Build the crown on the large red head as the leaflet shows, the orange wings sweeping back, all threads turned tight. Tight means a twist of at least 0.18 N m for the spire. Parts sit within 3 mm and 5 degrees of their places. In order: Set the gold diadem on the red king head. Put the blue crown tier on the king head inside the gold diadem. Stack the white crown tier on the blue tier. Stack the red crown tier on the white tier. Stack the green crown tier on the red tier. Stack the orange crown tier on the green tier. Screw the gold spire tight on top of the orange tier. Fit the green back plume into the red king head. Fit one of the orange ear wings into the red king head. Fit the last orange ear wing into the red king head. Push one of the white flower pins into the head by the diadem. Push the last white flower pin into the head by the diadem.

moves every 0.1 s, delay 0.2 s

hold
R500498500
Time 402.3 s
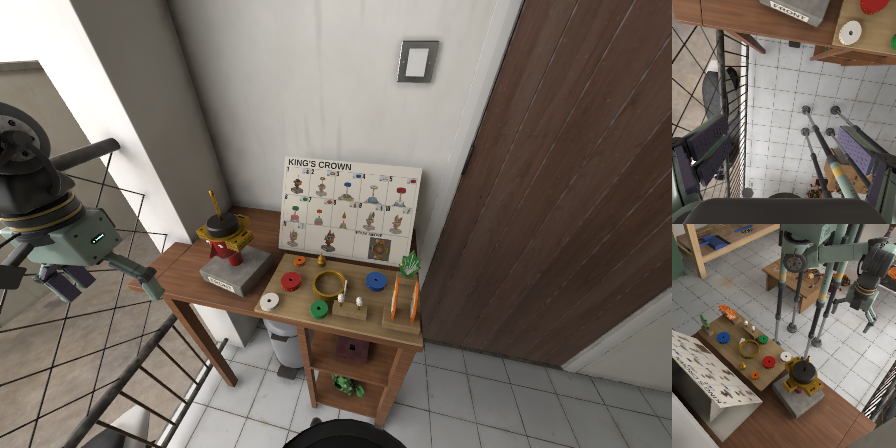C538 R413582308500600500600500492120e418553224

R500494500e500494500
R500492500e500491500
R500494500
hold
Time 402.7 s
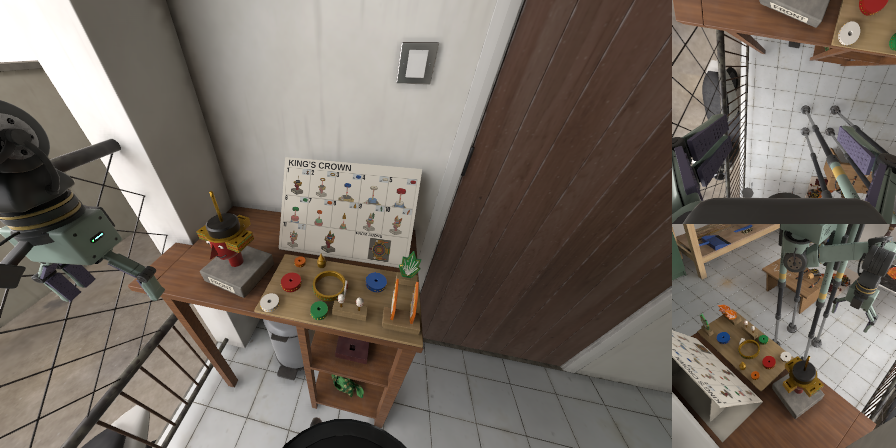C538 R413581308500600500600500492120e418553224

R500500500
hold
hold
R505502503e503491499
R512504507e506483499
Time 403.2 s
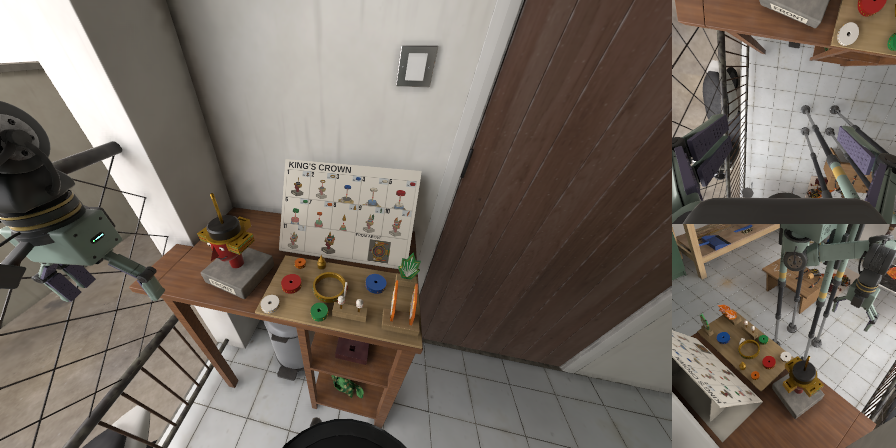C538 R413581308500600500600500492120e418553224

R521507512499498500500e505484505
R529510516498495500500e500492514
R538513521496492500500e495499525
R542514524495490500500
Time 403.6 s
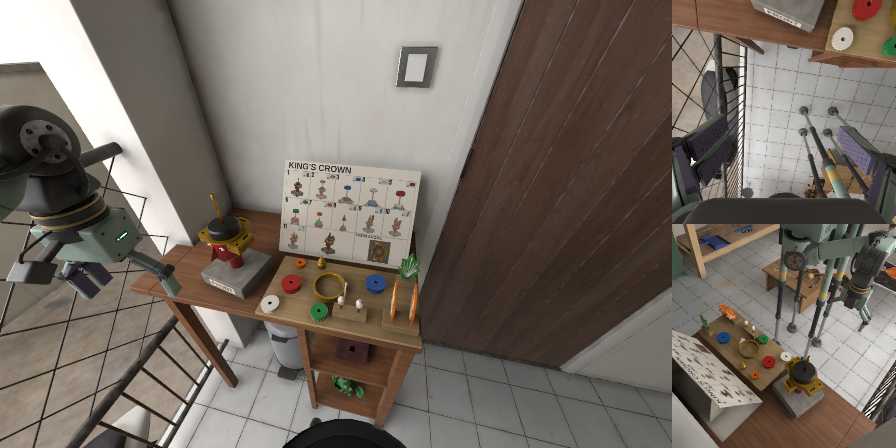C538 R421584312500600498600500495120e420548226

R545516525495489500500e495499538
R545516525495489499495e497498540
R545516525495489499500e498500543
R545516526495488499491e499504546
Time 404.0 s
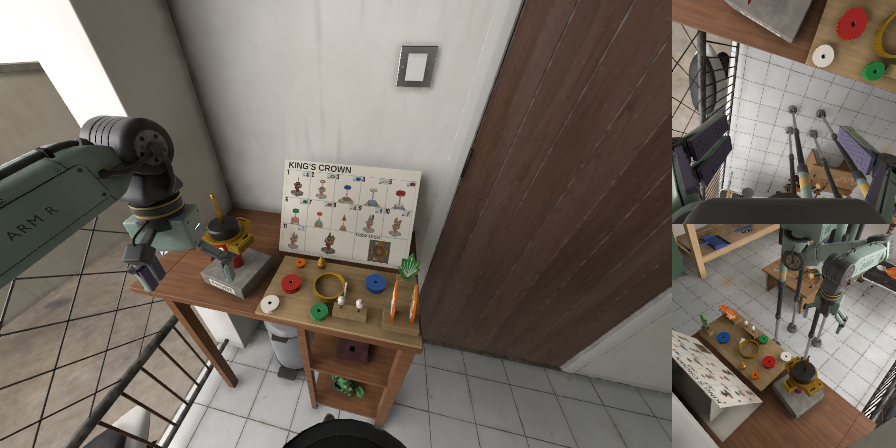C538 R439591322501600491599500510119e418547242

R547517527495488498500e502505548
R545517526495488498496
R544516526495488498500
R544517526495488498500
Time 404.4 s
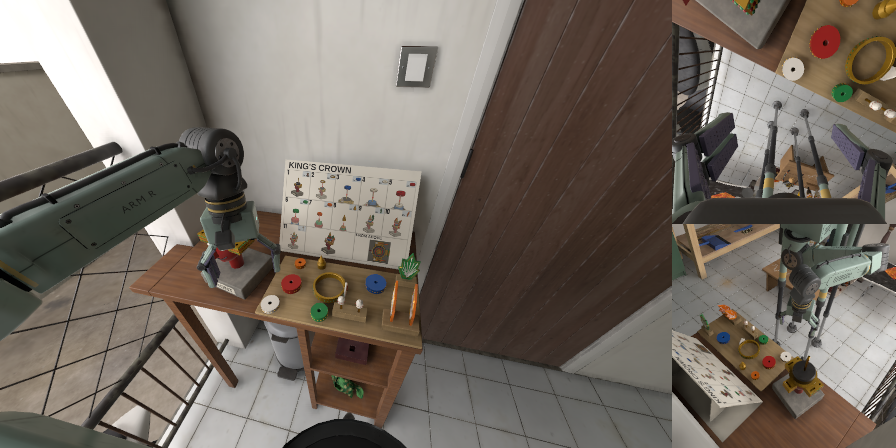C538 R458598333504598483596501527108e419548261

R544519526495488498500e513501542
R544520526496488497500e515503541
R541521525496488497500e514507537
R541524524496487496500
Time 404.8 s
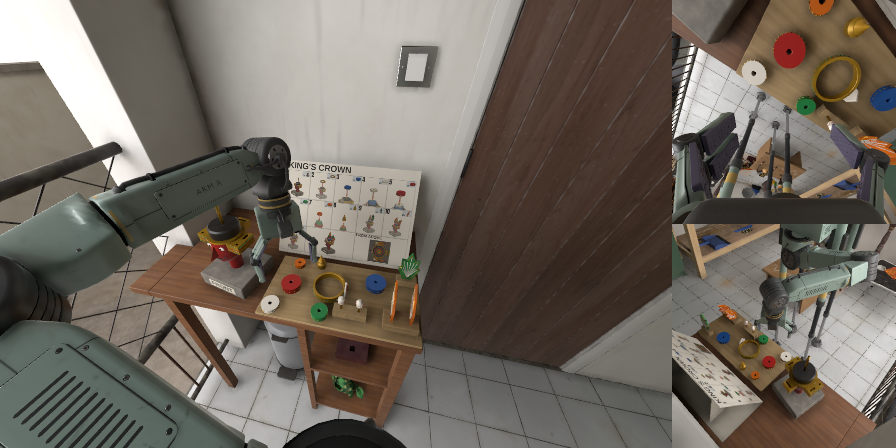C538 R477606344510597477590501543108e425548280

R536528522496488497500
R529530518497489497500
R519531512498493498500
R510530507499496498500e502514510
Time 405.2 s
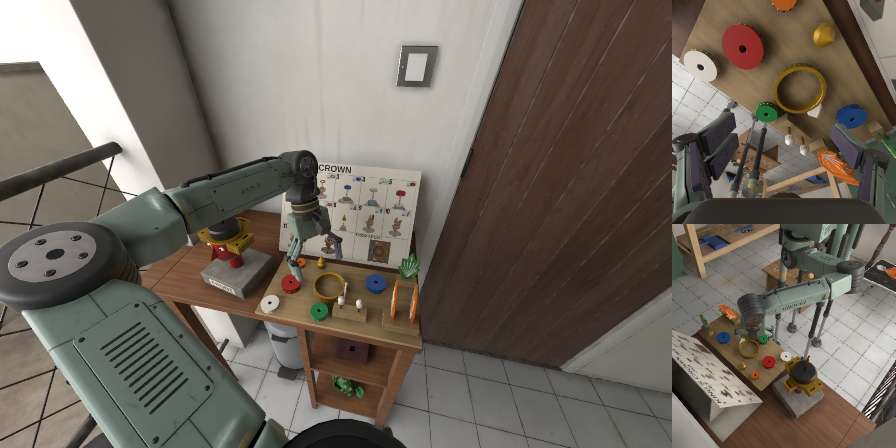C538 R492617353518594473581501558108e430555294

R504523503
R500515500
R499507499
R499502500
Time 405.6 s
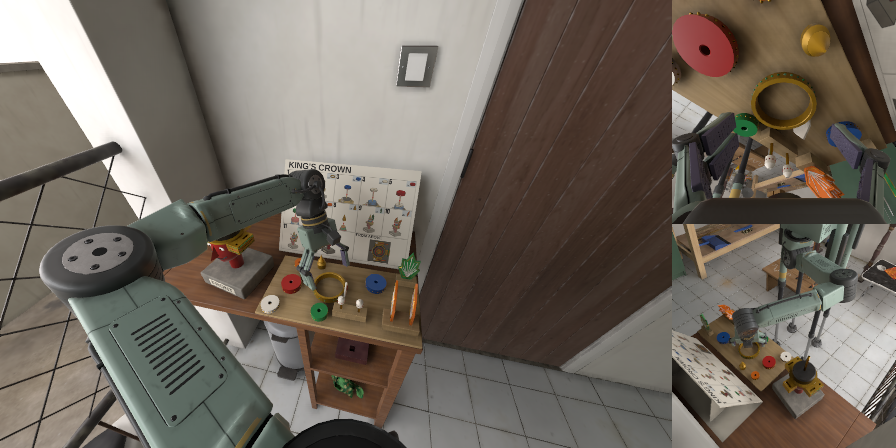C538 R495626355521594472579500561108e431559298

hold
hold
R500505501
R500511502501500501500
R500517501
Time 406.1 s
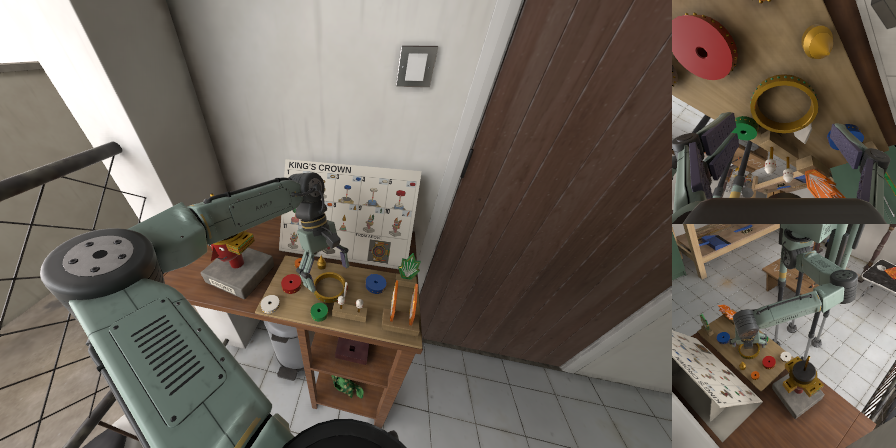C538 R495628355521594473579500561108e431560298

R500518500
R499516500
R500511500
R500505500
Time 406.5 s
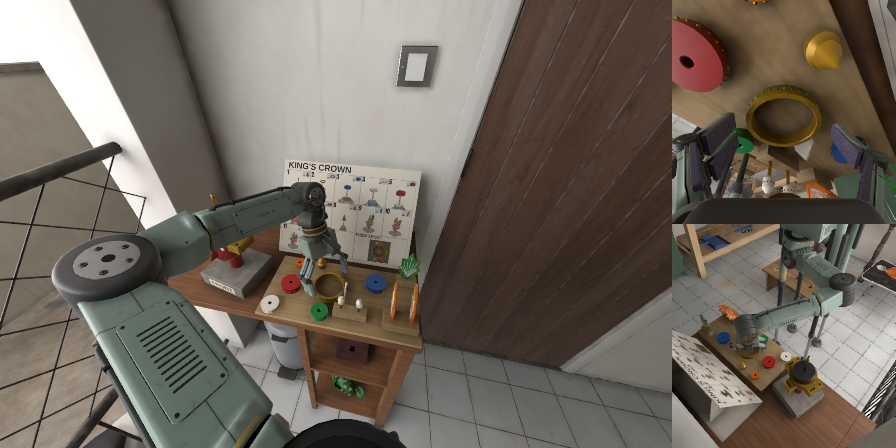C538 R494635355520594473579500561108e430564298

R500502500
hold
R500500500500500500471
hold
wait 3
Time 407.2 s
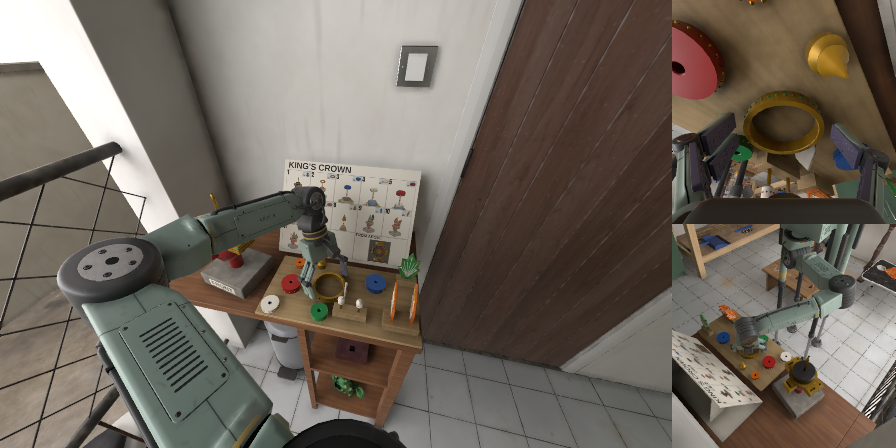C538 R494636355520594473579500561108e430564299

hold
hold
hold
hold
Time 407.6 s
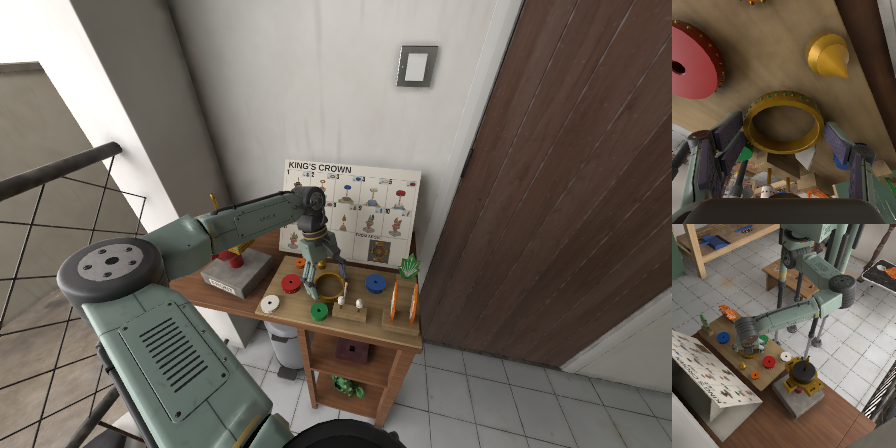C538 R494636355520594473579500561091e430564299

hold
hold
hold
R500493500e501493499
R500484500500501500500
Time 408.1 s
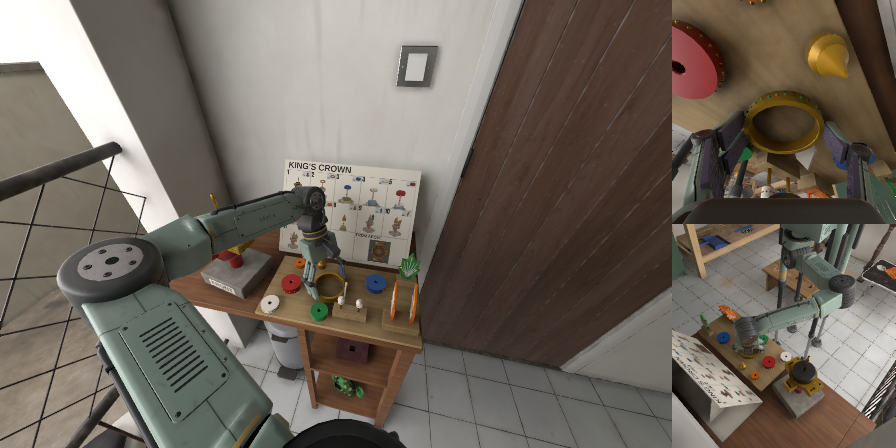C538 R494636355520594473579500561090e430564299

R498472501500505500500
R495465501500511500500
R492463502499521500500e509485505
R491465502499530500500e512487509
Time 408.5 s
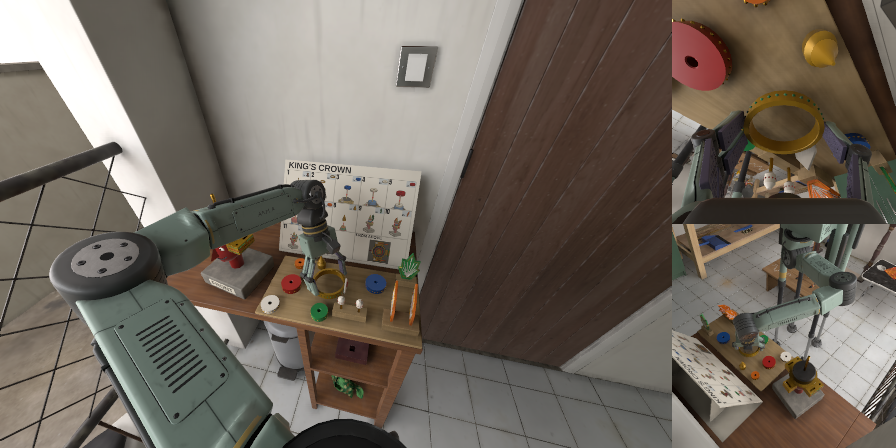C538 R494628355519594473582500557090e431560298

R489468502500534500500e512489510
R487469502500536500500e511491509
R486469503500536501500e511489507
R486471503500536501500e510490506
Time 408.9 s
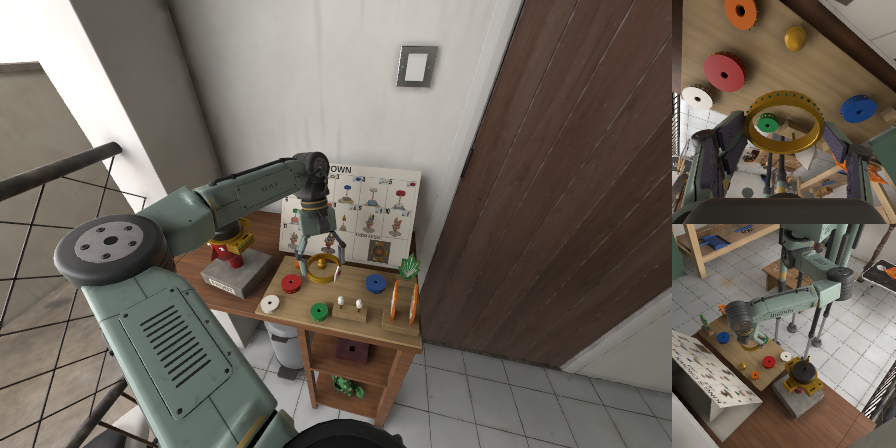C538 R489613356506594467598500518090e436555301

R486471503500536501500e508490503
R485471503500535500500e506490501
R484471504500535500500e504489498
R484472504500535500500e504483495
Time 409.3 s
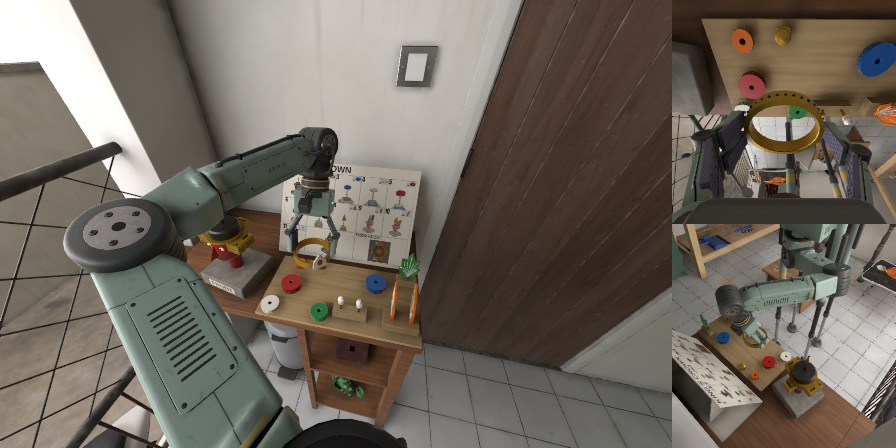C538 R484600357488594469594500466090e439550303

R484472504500536501500e503479491
R483471504500537501500e502478487
R483472504500536500500e499483486
R482472505500535500500e496488485
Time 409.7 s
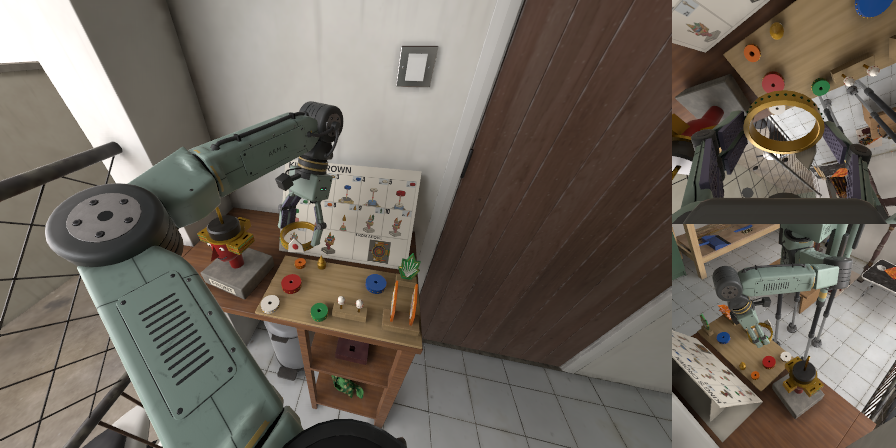C538 R477589359474594479565500424090e440543299

R481471505500534500500e494491485
R478469506500532500500e493492484
R472466507500522500500e497487484
R465464508500512501500e501484486
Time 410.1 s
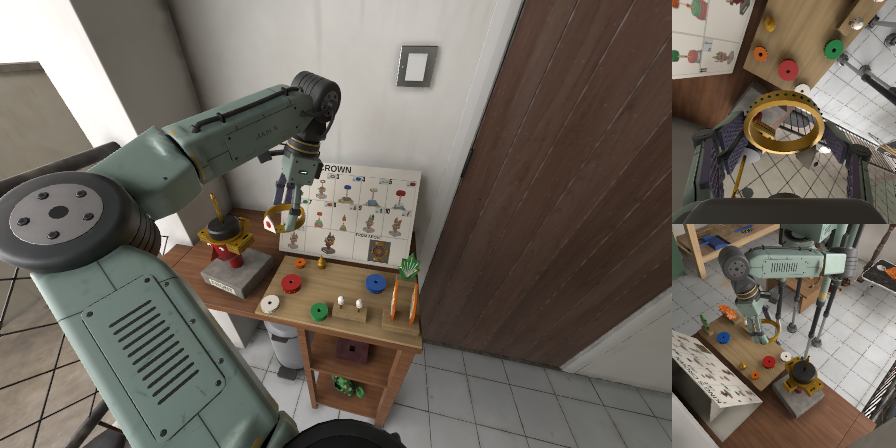C538 R469576361468594494520500402090e437539292

R459470509e502487489
R454480510e500494493
R450491511500500500500e496501495
R449498511e494505497
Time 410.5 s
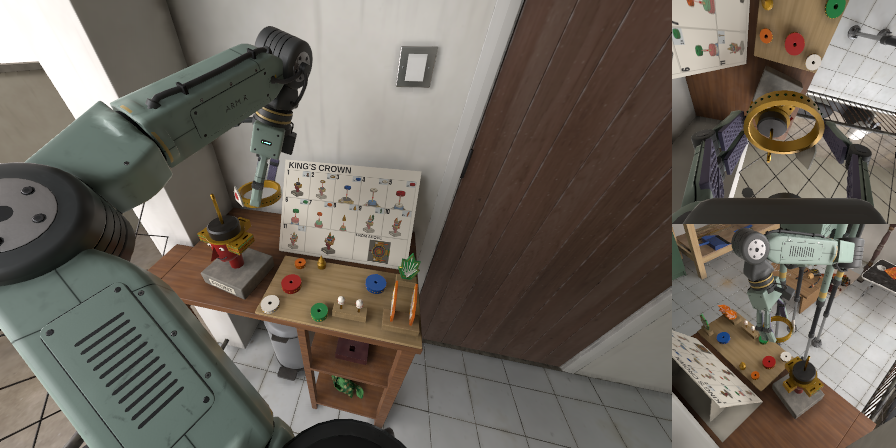C538 R454563365467594499504500400090e437534288

R454505510e493507498
R462509508e494508499
R475509505e495506499
R484507503
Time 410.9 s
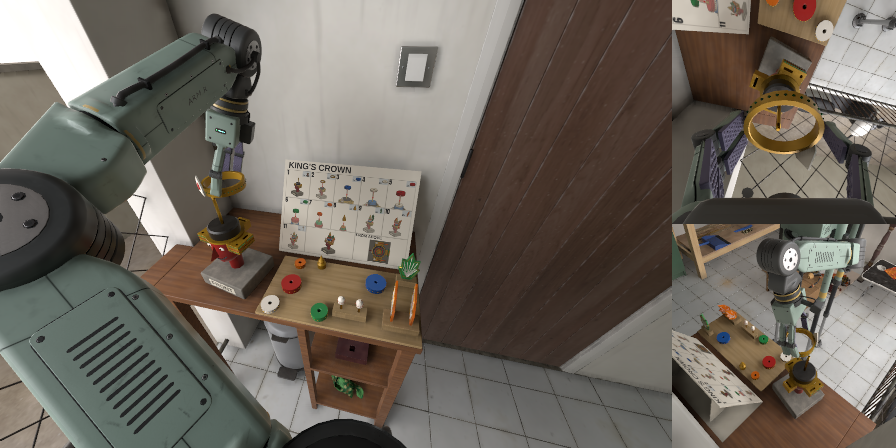C538 R434563369467595499504500400090e435537287

R493503501
hold
hold
hold
